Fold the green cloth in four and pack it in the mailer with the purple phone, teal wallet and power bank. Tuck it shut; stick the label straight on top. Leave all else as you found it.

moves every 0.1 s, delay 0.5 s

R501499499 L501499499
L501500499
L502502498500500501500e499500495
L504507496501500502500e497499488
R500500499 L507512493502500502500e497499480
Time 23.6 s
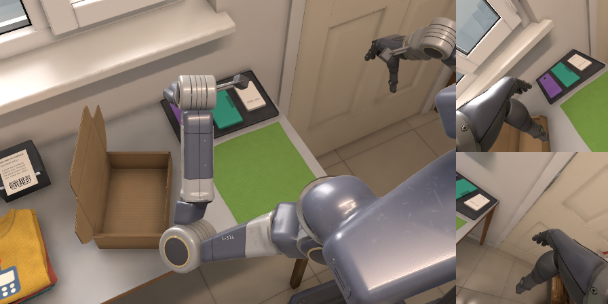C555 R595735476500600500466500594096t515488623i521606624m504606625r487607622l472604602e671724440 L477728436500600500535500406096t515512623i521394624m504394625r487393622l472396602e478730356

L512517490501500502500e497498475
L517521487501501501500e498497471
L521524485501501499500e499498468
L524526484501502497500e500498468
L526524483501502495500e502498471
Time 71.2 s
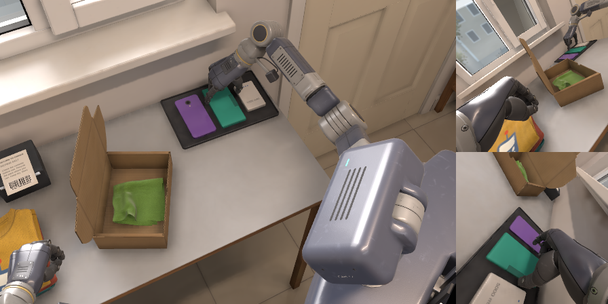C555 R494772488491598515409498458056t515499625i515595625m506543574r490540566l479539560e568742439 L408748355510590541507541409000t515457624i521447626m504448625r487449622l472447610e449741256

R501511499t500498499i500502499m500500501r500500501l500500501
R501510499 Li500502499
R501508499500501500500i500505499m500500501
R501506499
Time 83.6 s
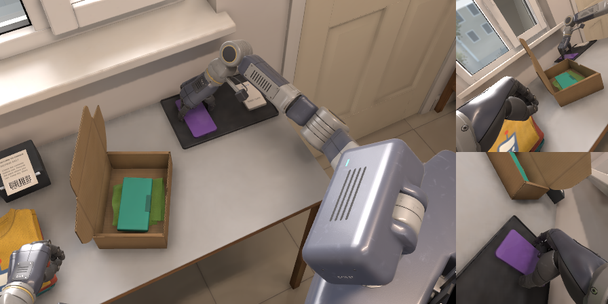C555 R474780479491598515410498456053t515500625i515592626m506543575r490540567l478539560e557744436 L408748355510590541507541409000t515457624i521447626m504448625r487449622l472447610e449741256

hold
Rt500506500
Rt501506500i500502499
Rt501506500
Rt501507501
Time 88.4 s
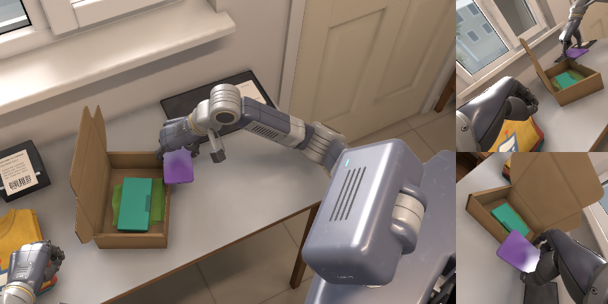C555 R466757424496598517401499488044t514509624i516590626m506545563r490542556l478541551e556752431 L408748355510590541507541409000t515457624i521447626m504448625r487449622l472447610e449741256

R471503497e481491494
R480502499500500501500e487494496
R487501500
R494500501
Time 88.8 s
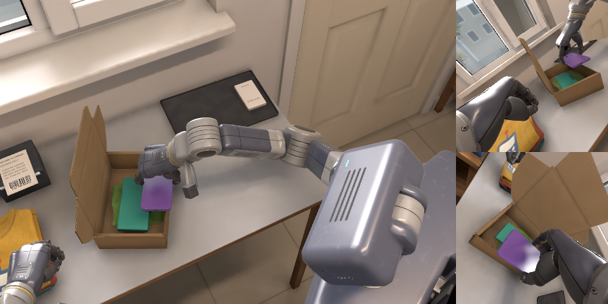C555 R454756407499598518400499499044t515509624i516590626m506545563r490542556l478541551e541749428 L408748355510590541507541409000t515457624i521447626m504448625r487449622l472447610e449741256

hold
hold
hold
R500508500
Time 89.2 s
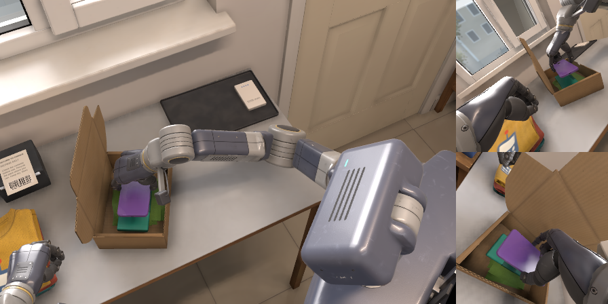C555 R442758405499598517400499500044t515509624i516590626m506545563r490542556l478541551e532745425 L408748355510590541508541409000t515457624i521447626m504448625r487449622l472447610e449741256

R498518500
R497524500
R497525500
R498521500
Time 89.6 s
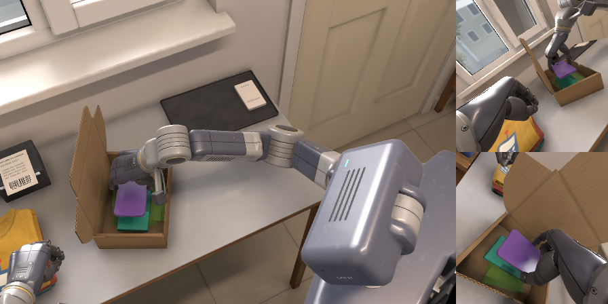C555 R441758406499598517400499500044t515509624i516590626m506545563r490542556l478541551e531744425 L408748355510590541507541409000t515457624i521447626m504448625r487449622l472447610e449741256

R500517500
R501513500
R501511500t502518499i500484500r500501500
R501506500t501506500i500494500
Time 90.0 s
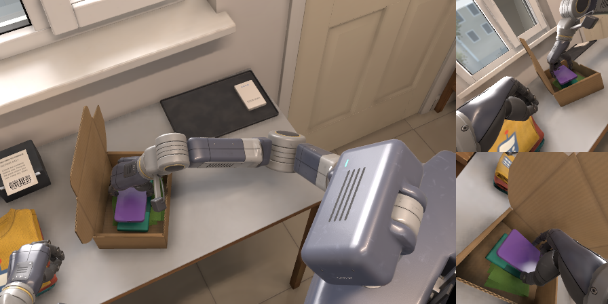C555 R439767406499598517400499500044t515509624i516590626m506545563r490542556l478541551e532748424 L408748355510590541507541409000t515457624i521447626m504448625r487449622l472447610e449741256

R502502500500501500500t500499500i500501500r500499500
Rt500498500i501502500r500499500
Rt500497500i501503501
Rt500496500i501503500
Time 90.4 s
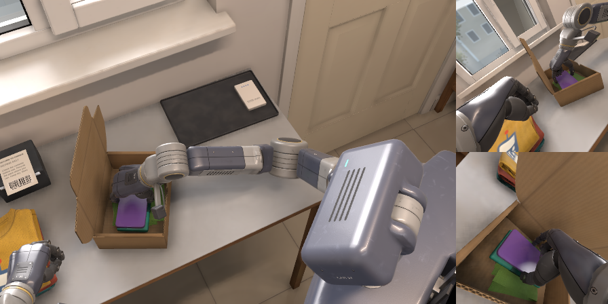C555 R439774406498598517400498499044t515509624i516590626m506545563r490542556l478541551e534752422 L408748355510590541507541409000t515457624i521447626m504448625r487449622l472447610e449741256

Ri500502500
Rt500494500i500499500m500499504r500500503l500500502
Ri499499500m500498507r500499504l500499503
Rm500498508r500497505l501498506
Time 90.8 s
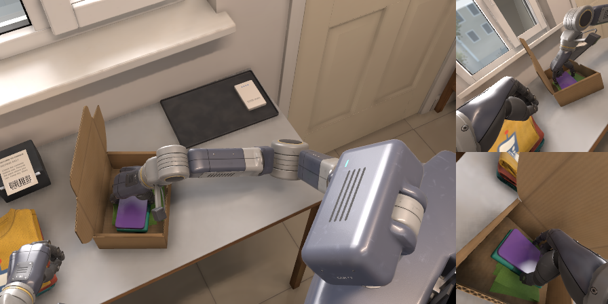C555 R439776406498598518400498500047t515507625i515593625m506545563r490542556l478541551e535753421 L408748355510590541507541409000t515457624i521447626m504448625r487449622l472447610e449741256

Rm500500506r500499506l500499503
Rm500501505
Rr500501503l500500502
R501498500r500500502
R501490500r500500502e497493504
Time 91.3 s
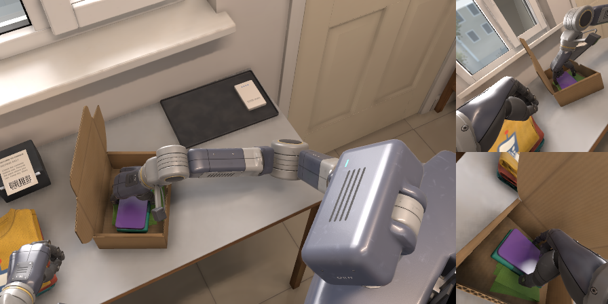C555 R439776406499598518400498500053t515501625i516594626m506543566r490541558l478541552e535753421 L408748355510590541507541409000t515457624i521447626m504448625r487449622l472447610e449741256

R502480500l500500502e495488506
R506471501
R512466500
R528471501l501500501
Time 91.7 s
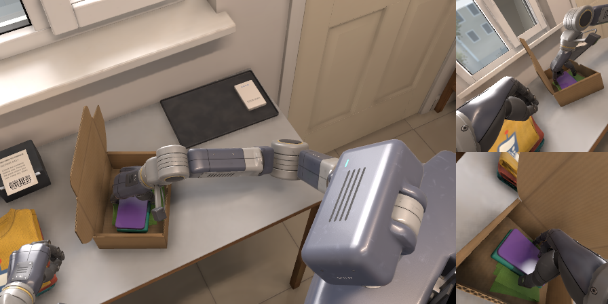C555 R439776406499598518400498500054t515500625i515594626m506543574r490540564l478540556e535753421 L408748355510590541507541409000t515457624i521447626m504448625r487449622l472447610e449741256

R543479503
R550486508500499500500l501499501
R551490513500498500500t500503500i500497500e535510510
R546495523500497499500t500504500i500496500e539509510
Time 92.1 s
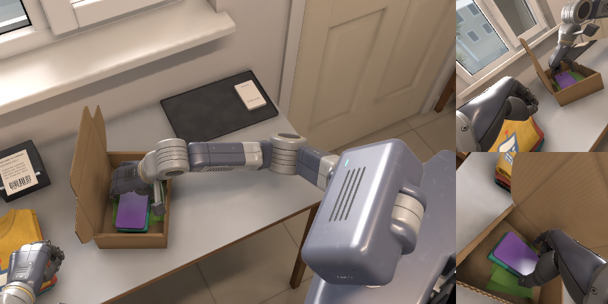C555 R440768406498598518400498500054t515500625i515594626m506544574r490540566l478540559e533749423 L408748355510590541507541409000t515457624i521447626m504448625r487449622l472447610e449741256

R540499534500495499500
R534502541499494499500t500504500i500496500
R529503545499493499500t500501500i500501500
R527504546500493500500t500505500i500495500m500500499r500500499l500500499
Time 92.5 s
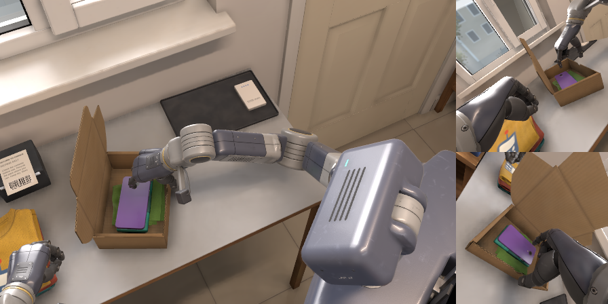C555 R455758407498598518400498500054t515500625i515594626m506544574r490540566l479539560e541750427 L408748355511590541507541409000t515457624i521447626m504448625r487449622l472447610e449741256

R527504546500493500500t500502500i500498500m500500501r499500500
R528504546500493499500t500505500i500495500m500500499r500500499e525497503
R528503546500494500500t501514499i501487499m500500497r500500497l500501498
R527503545500494500500t500503500i500496500m500500499r501500500l500501500
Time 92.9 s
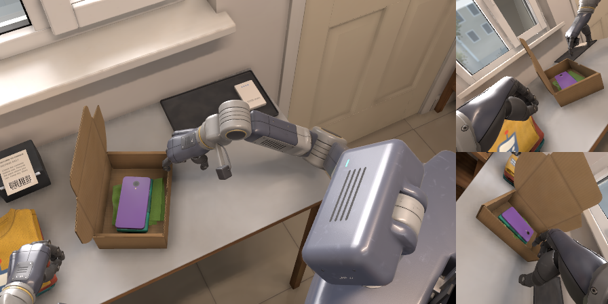C555 R473757421497598517400498493048t515504625i515590626m506544574r490540566l479539560e559755430 L408748355510590541507541409000t515457624i521447626m504448625r487449622l472447610e449741256

R527503545501493500500t500496500i500504500m500500501r500500501l500500501
R527503545501493500500
R527503546500493500500
R527503546500493500500e507483511
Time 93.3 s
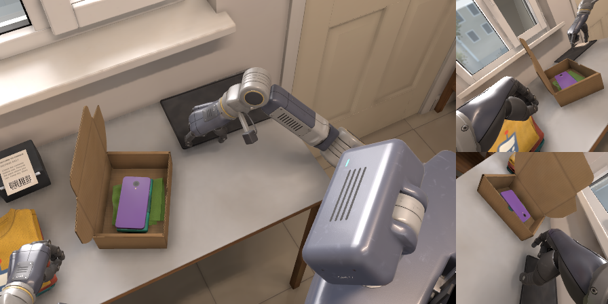C555 R485759442495599517402498482043t515507625i515586626m506544574r490540566l479539559e571755430 L408748355510590541507541409000t515457624i521447626m504448625r487449622l472447610e449741256

R527503545501493499500e506480512
R526503542501494499500e502480512
R524503538501494500500e499480512
R520502532500495500500
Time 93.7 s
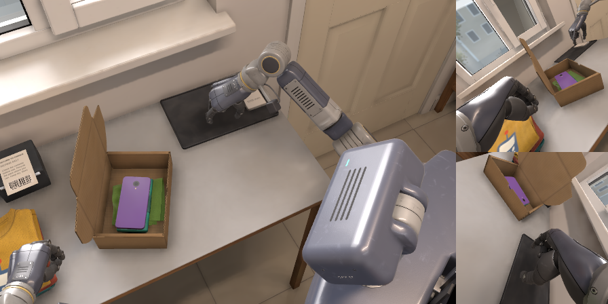C555 R496760462493598516404498472041t515508625i515585626m506544574r490540566l479539559e578753432 L408748355510590541507541409000t515457624i521447626m504448625r487449622l472447610e449741256

R515501526500496500500
R511501518501497500500
R508500511
R504499505
